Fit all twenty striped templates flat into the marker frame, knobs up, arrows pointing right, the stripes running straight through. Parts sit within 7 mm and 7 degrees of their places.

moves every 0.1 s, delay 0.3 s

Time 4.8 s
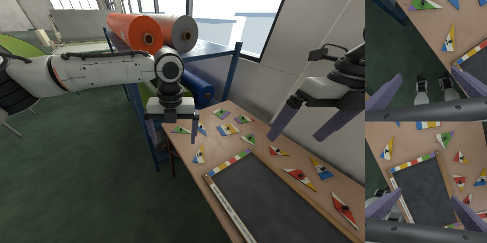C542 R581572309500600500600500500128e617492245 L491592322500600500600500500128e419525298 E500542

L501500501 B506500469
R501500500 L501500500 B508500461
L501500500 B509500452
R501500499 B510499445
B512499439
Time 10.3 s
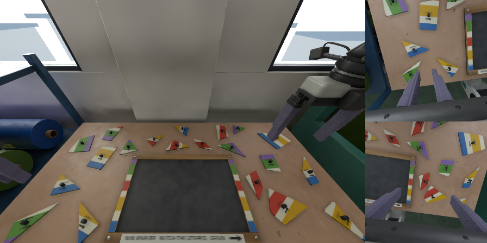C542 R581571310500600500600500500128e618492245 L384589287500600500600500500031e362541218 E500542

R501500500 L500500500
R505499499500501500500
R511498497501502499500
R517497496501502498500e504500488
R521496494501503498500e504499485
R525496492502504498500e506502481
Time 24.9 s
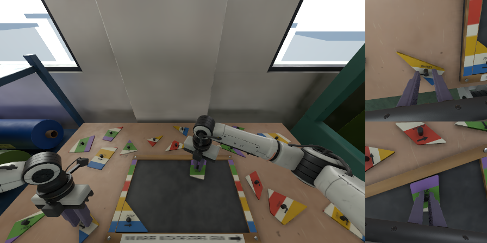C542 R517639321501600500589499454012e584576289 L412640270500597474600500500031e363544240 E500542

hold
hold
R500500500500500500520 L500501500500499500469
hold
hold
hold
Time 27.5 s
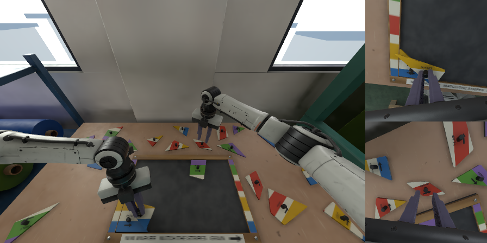C542 R526631357499600499587500450032e572564297 L464631276508597475594501533011e387547281 E500542

hold
R500504500 L499504500
R500511500500500499500 L499512500501502500500
R500515500 L500514500501503500500
R500515500 L500511500
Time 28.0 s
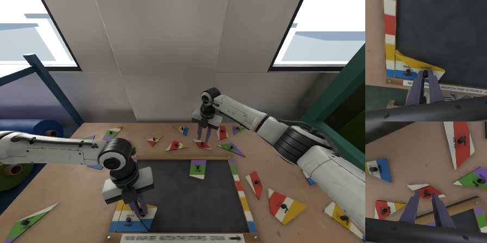C542 R526632357499600500587501450032e572564297 L464632277509597475594500533011e387547282 E500542

R500513500 L500506499
R500511500 L499503498
R500507500 L499502498
R500504500 L500502499
L500502500
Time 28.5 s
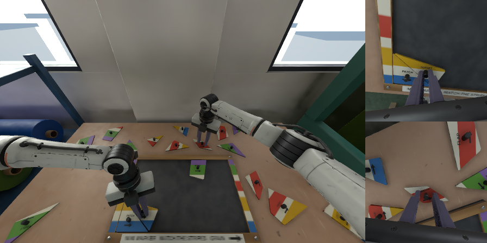C542 R526639357500600500587500450032e570567297 L464637276508597476595500531011e388550282 E500542

hold
hold
R500500500500500500468 L500501500500500500520
hold
hold
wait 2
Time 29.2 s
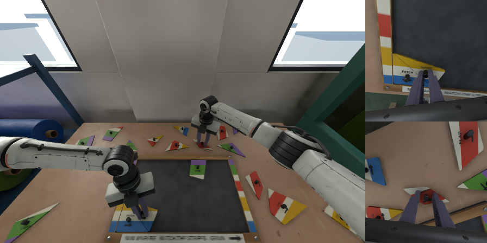C542 R526641357500600500587500450032e570568297 L464638276508597476595500531011e387550282 E500542

hold
R500494500 L499494500
R500483500 L499484501
R500475497 L497476505501500500500
R499474491 L491474512502500501500
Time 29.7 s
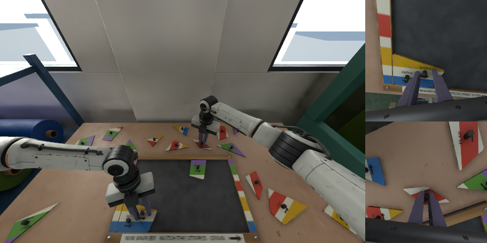C542 R526640357500600500587500450012e570567297 L464637276508597476595500531031e387550281 E500542

R498477485 L484479522503500501500
R498481479 L477490531504501502500e490487491
R497488474499499500500 L472497538505501502500e490489490
R496496472 L470500542505500502500
R496500471499499500500 L468500544506500502500
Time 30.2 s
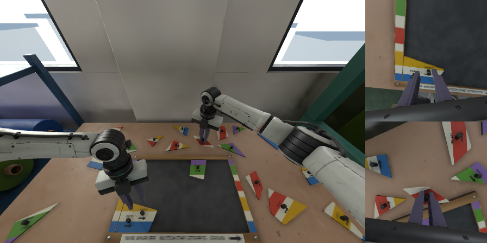C542 R526628351500600501587500450012e577564296 L457627285506598480595500530031e383543278 E500542

R496501471 L468500544507501502500
R496500471 L468500544507501503500
R496500471e509509493 L468500544506500503500
R497501471499499500500e508510492 L468500544506500502500
R496500471 L468500544507501502500
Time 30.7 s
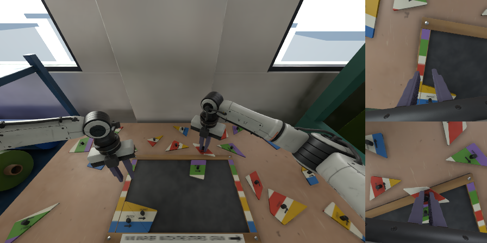C542 R523626336500600501587500452012e585567293 L440627309503600491596500529031e378541273 E500542

R496500471 L468500544507501502500
R496501470 L469501543507500502500
R496500471499499500500e507496499 L469500544507500503500e504498505
R497500471e508493500 L468500544507501503500e506498508
R497502472 L468500544507501502500e507501508
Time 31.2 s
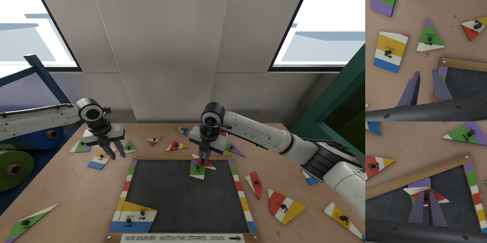C542 R522627321500600501588500452012e588571290 L423627331500600501596500528031e378541273 E500542

R496506473 L468500544507500502500e509503510
R497511477500499500500 L469500544507500502500e511503511
R498515483500499500500 L469500544507501502500
R499514489 L470502543507501502500
L472503541507500502500
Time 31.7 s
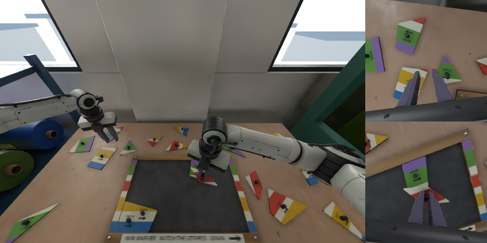C542 R520630305500600501588500453012e592572287 L404627357496599514596500528031e383542279 E500542

L476507535506500502500
L482513527505500502500
L489514516
R499500500 L496508507502500501500
hold
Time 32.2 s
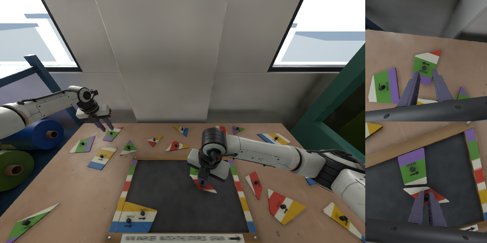C542 R520633302500600500589500454012e592574286 L389630377494597523596500527031e394549287 E500542

R500500500
hold
R500505500 L501504501
R500512500 L501510501
R500515500 L501514501
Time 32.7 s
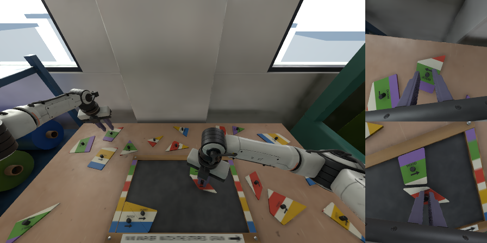C542 R519633302500600500589500454012e592574286 L388632378493597525596500527031e396550288 E500542

R500511500 L501514501
R500506501 L501512500
R501503501 L500509500
R501502501 L500506500
R500502501 L501504500
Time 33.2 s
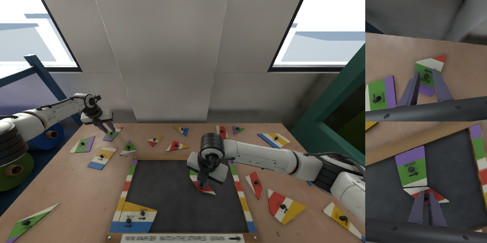C542 R519639302500600500589500454012e592576285 L389639379493597525596500527031e399554289 E500542

R500502500 L500502501
hold
L500500500
hold
hold
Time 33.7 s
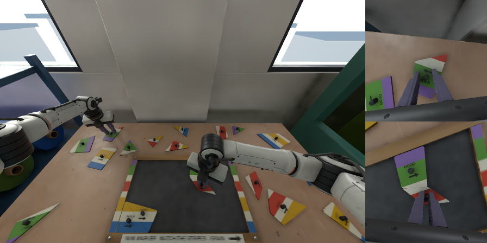C542 R520640302500600500589500454012e592577285 L389641379493597525596500527031e400555290 E500542

hold
R500501500500500500520 L500500500500500500469
hold
hold
hold
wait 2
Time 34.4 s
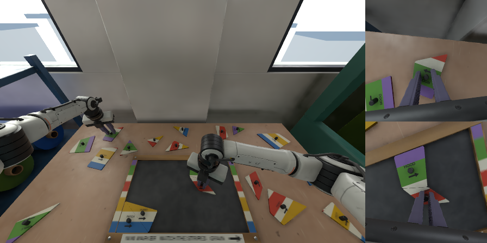C542 R520640302500600500589500454012e592577285 L389641379493597525596500527012e400555290 E500542

R500498500 L500498500
R500489501 L500489500500501500500
R501479502 L501478499500502500500
R505474507501499499500 L505474495500507500500
R510474513 L509474491500512500500e478481488
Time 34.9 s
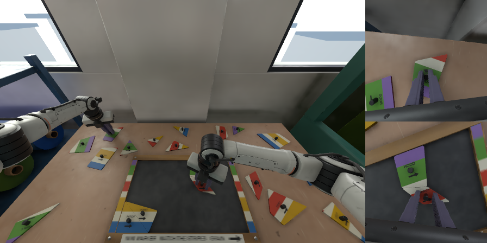C542 R520638302500600500589500454032e592576285 L388639379493597525597501526012e398554289 E500542

R516481520502498499500 L515480485499520499500
R521489527503497498500 L520486480499526499500
R524495532504496498500 L523492478500530499500
R526499534504496498500 L524498476500532500500
R526500534504496498500 L525501475499533500500
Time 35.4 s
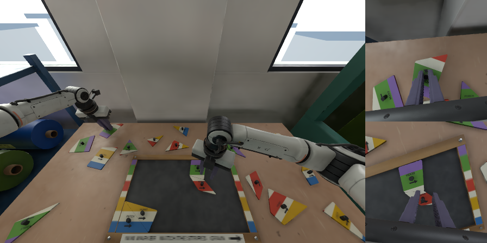C542 R526626311502600504590499457032e596568287 L395626373500596526600500497012e387545282 E500542

R526500534504496498500 L525501476499533499500e490498488
R526500534504496498500 L525500476499533499500
R526500533505496499500 L525499476500533500500
R527500533505496499500 L525500475500532500500
R526500534505496498500 L525500476499532499500
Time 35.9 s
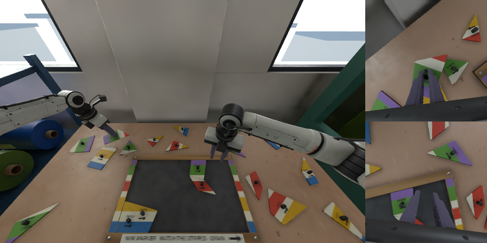C542 R540626330505599511593499464032e602564285 L408626359516597521579500439012e379545274 E500542

R526500534505496498500 L524501476499533500500
R526500534504496499500 L525500476500533500500e501500502
R526499534504496499500 L525499476500533500500e502498503
R526499534505496499500 L524499476500533499500e503500504
R526499534505496499500 L524501475499533499500e505502506
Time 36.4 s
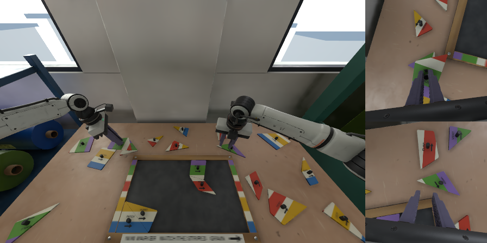C542 R555626349506598519596500471032e605561284 L422626346524597508529501404012e378546272 E500542

R526500533505497498500 L525500476499532500500e506500507
R525500533505497499500 L525500476500532500500
R525500533505496499500 L524500476500533500500
R525499534505496499500 L525500476500533500500
R525500534505496499500 L524500476500532500500
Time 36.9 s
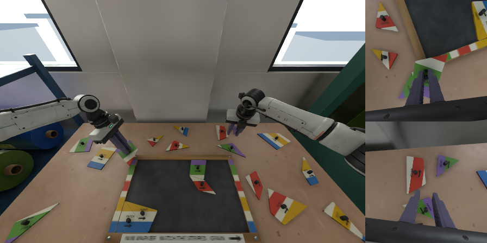C542 R569626367506596527598500478032e605559285 L436625333525597492467500406012e381546275 E500542

R525501532505496499500 L523503477499531500500e513500513
R523503529504497499500 L521507479499528500500e513502512
R517509523504497499500 L517511484500522499500e512505510
R511514516 L512514489500515499500
R506511508 L506510494500508499500
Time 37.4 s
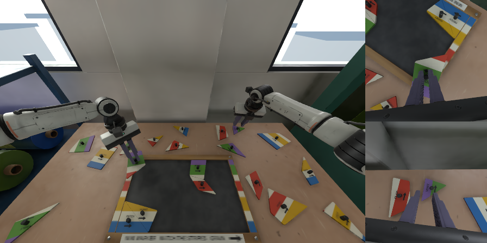C542 R583626385505594534599500485032e599558289 L449627320515597479419500441012e387547282 E500542

hold
L500500500500500500500
R500500500
L500500500
hold
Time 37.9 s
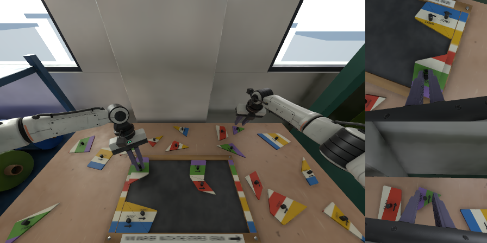C542 R586631389505593537599500487032e595559291 L452632317513596477411501454012e389549283 E500542

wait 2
R500507500 L501508500
R499514500501499500500 L502516499500500501500
R499516500 L502515499
R500514500 L500508501
R499512500500500501500 L499504501
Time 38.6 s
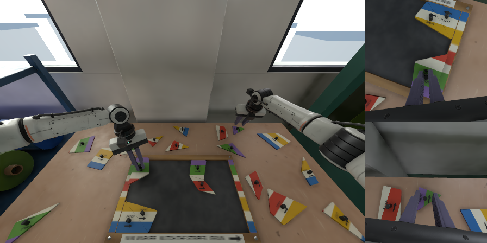C542 R586633389505593537599500487032e595561291 L452634317513596477412500453012e390551284 E500542

R499509500 L498503501
R500505500 L499502501
R501503500 L500502501
hold
L500500500
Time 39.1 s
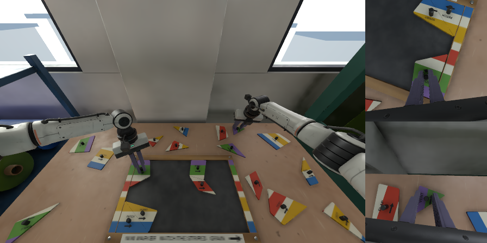C542 R586639389504593537599501488032e593563291 L452638317512597477412500453012e391552284 E500542

hold
hold
R500500500500500500468 L500500500500499500519
hold
L500500500500500500500
hold
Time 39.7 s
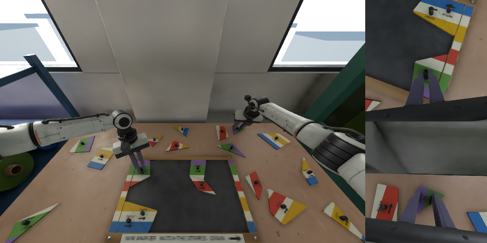C542 R586640389504593538599500488032e593563291 L452638317512597477412500453012e391552284 E500542

hold
hold
R500494500 L500494500
R499483500 L499483500
R496475500500502500500 L495475502501500500500
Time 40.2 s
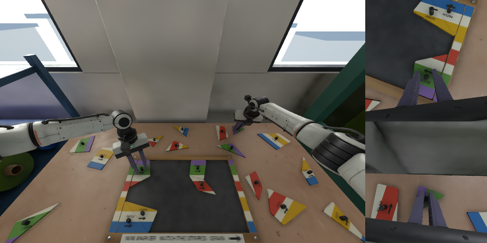C542 R586640389504593538599500488012e593563291 L452638317512597477412500453031e391552284 E500542

R491473501500505500500 L489474504502499501500
R484478502500508500500 L482480508502498502500e491487494
R476484502500511500500 L474490512503498502500e489490491
R471492500500513500500e483500509 L467497514504497502500e486493490
R468497498500514500500 L464499515505497503500
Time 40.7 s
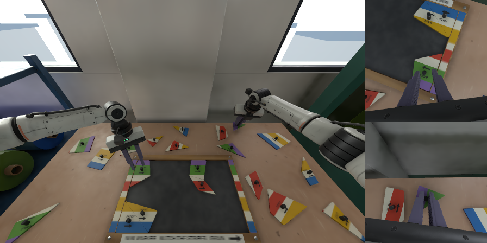C542 R582628390507592537598501481012e594559292 L447627319511597480413500452031e387547282 E500542

R468500496500515500500 L463500515505497503500
R468500494500515500500 L463500516505496503500
R467500490499515500500 L463500516505496504500
R467500487499515500500 L463500516505497504500
R468500485500516500500 L463500516505497504500
